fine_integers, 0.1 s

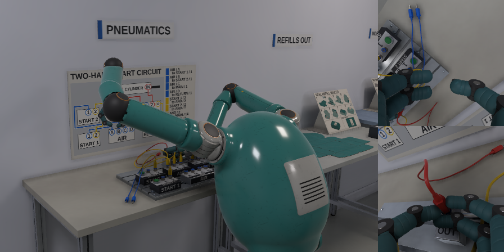R 478 99 922, 80 37 -47, 21 -91 -35, 0, tips 0 -9 130, 12 13 132, -12 -3 127. L 432 383 1102, -1 0 -100, 76 65 0, 21, tips 0 20 130, 12 -18 130, -12 -18 131. Base. Camera -954 1145 1489, 75 -62 -24, -63 -78 2
47835,9922,92231,-23842,-225,-13093,0,0,-878,12959,1152,1297,13229,-1151,-282,12729,43159,38290,110192,-13215,-28448,47,2119,0,1990,12971,1152,-1829,13033,-1151,-1849,13058,0,0,0

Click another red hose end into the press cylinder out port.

47825,9921,92216,-23976,-216,-12888,0,0,1030,11475,1152,-889,11981,-1151,-995,12114,43288,38333,110133,-13212,-28439,60,2099,0,2024,12962,1152,-1818,13039,-1151,-1824,13047,6,3,0
